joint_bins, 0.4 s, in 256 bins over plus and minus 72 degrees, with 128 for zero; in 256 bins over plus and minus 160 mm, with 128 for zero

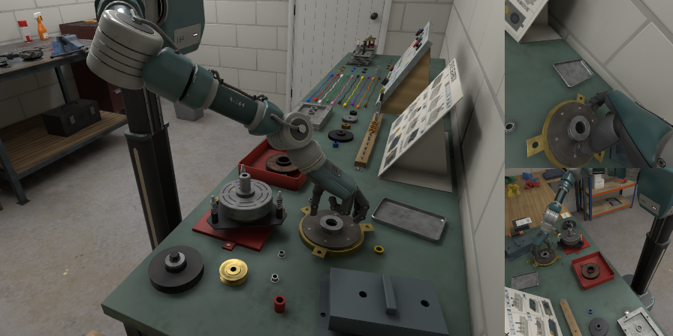R joints 82 51 -115 86 54 -29 51, 620 -235 64, 0 1 -100, 98 19 0, 76, tips 15 3 126, 24 93 126, 6 95 125, -10 40 65, -21 39 59. Torso joints 825. Base. Camera 713 -848 534, -37 78 -51, 91 42 -2

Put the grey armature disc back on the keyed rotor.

125 127 129 126 126 130 129 185 128 135 128 128 124 128 128 122 128 128 128 128 128 128 128 128 128 128 128
